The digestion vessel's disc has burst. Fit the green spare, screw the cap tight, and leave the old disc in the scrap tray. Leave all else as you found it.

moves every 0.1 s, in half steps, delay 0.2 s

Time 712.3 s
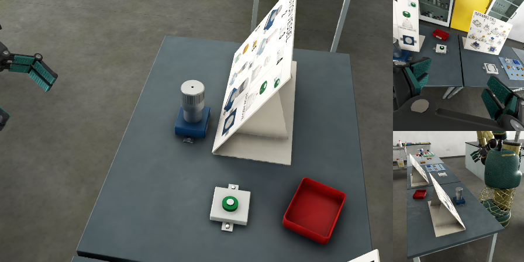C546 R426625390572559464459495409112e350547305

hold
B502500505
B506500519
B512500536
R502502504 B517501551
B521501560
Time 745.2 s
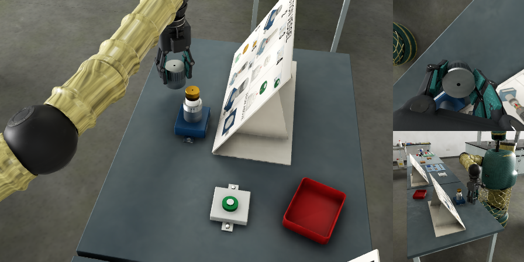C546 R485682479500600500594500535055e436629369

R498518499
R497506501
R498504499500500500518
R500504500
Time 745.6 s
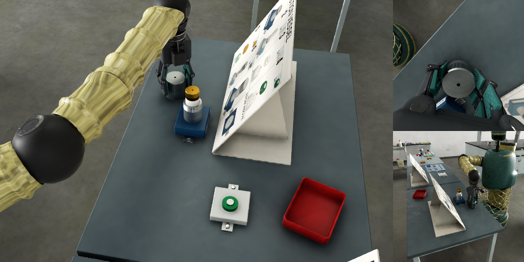C546 R485688479500600500594500535055e437632368

hold
hold
hold
hold
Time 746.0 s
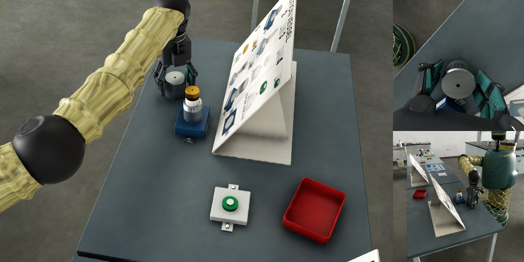C546 R485688479500600500594500535074e438632368

R500480500
R500458500500502500500
R503440495503506499500
R513436486505512499492e497462482
R534436466514530496500
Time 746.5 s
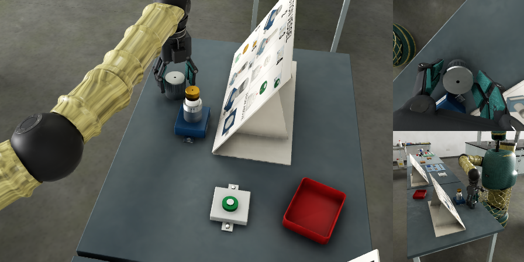C546 R485682479500600500594500534074e436629368

R549440448522548494490
R558444437527556493500
R555448437530560492496
R541452441530560492500
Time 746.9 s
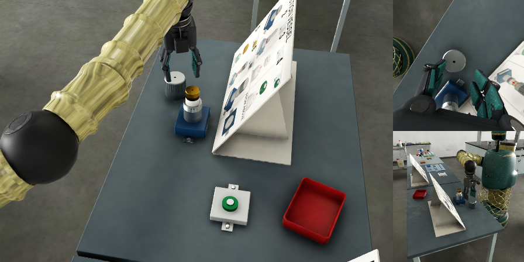C546 R493669471505599511599494508058e441619352

R528452444529560494500
R512454451529560494500
R500454456529560494500
R489462459529558494500
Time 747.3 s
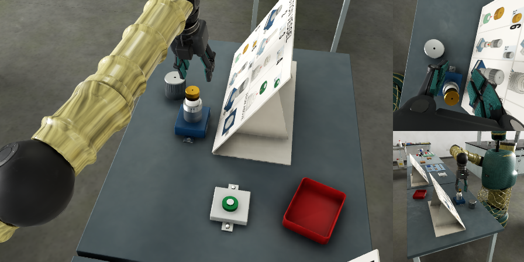C546 R501659458520594527592491462054e444609329

R487474462526554495500
R491498476518538497500
R495518488508520498500
R500520496
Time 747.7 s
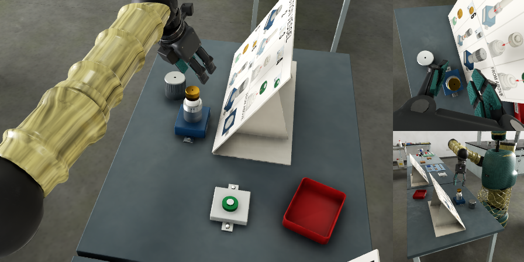C546 R499652450538586534569499427054e440598316

hold
R497500501500500500500
R497500501
hold
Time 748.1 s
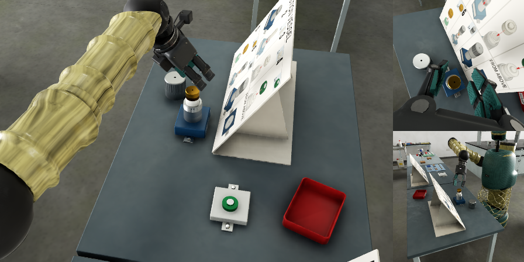C546 R499655449540585534565500424054e440598315

hold
R501510503500500500497
R501524503500500500496
R501530503
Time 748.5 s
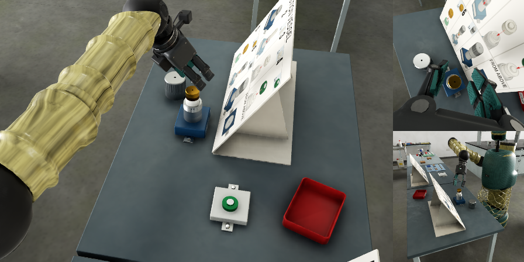C546 R499655449540585534565500424054e440598315

R501526503
R499520502
R500518500
hold
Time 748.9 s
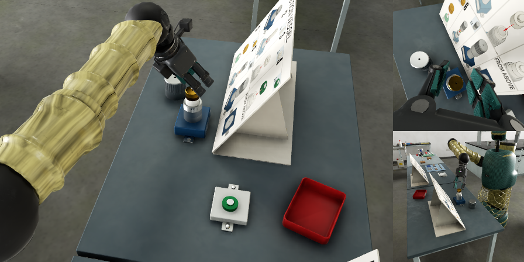C546 R499661450540585534565500424050e441600316

R500504500
R499500502500500500493
hold
hold
